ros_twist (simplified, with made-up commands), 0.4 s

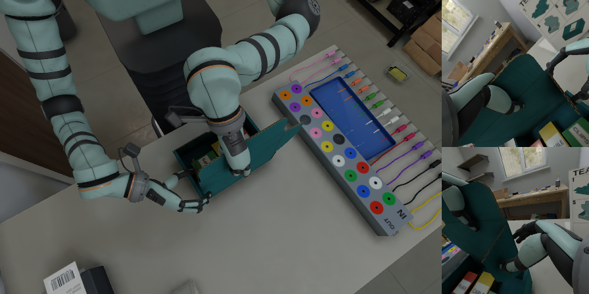R 505 -125 167, -6 86 -51, 100 7 0, 50, tips 12 7 105, 18 70 105, 3 69 105. L 512 -48 214, -5 -1 -100, -100 -6 5, 4, tips 13 -31 105, 18 -47 106, 3 -48 105. Base. Camera 621 -132 697, -30 16 -94, 48 88 0

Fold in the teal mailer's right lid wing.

right_twist: {linear: {x: -0.004, y: 0.023, z: -0.001}, angular: {x: 0.00, y: 0.00, z: 0.00}}
right_gripper: {position: 0.039}
right_thumb: {thumb_x: -0.004, thumb_y: 0.013, thumb_z: -0.001}
right_index: {index_x: 0.000, index_y: -0.017, index_z: 0.000}
right_middle: {middle_x: 0.000, middle_y: -0.017, middle_z: 0.000}
left_twist: {linear: {x: 0.000, y: 0.000, z: 0.000}, angular: {x: 0.00, y: 0.00, z: 0.00}}
left_gripper: {position: 0.002}
left_thumb: {thumb_x: 0.000, thumb_y: 0.000, thumb_z: 0.000}
left_index: {index_x: 0.000, index_y: 0.000, index_z: 0.000}
left_middle: {middle_x: 0.000, middle_y: 0.000, middle_z: 0.000}
cmd_vel: {linear: {x: 0.000, y: 0.000}, angular: {z: 0.000}}
